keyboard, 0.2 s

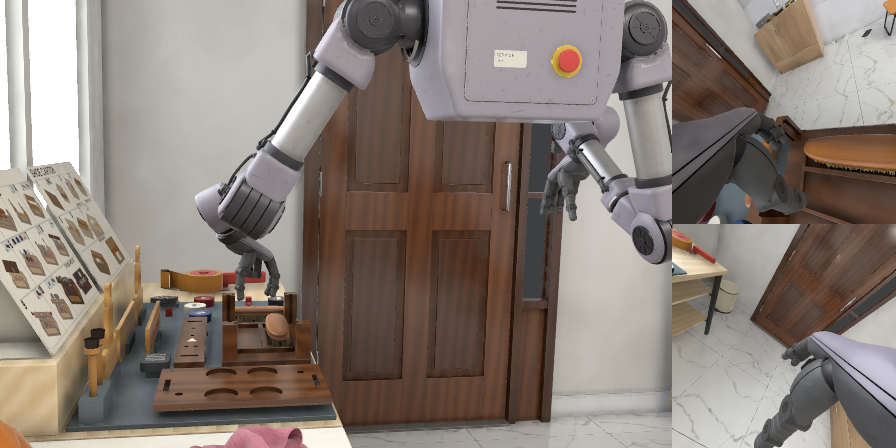R 507 145 1535, 0 100 0, -16 0 99, 96, tips 15 -12 123, 26 105 124, 5 106 125, -16 106 122, -40 102 103. L -170 332 1485, -2 100 -2, -70 -3 -71, 67, tips 15 -6 124, 24 -88 125, 5 -88 125, -11 -40 66, -27 -38 59. Base. Camera 438, 0 12 99, 100 -2 0

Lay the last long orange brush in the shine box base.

L> a3 f1 w27 q13
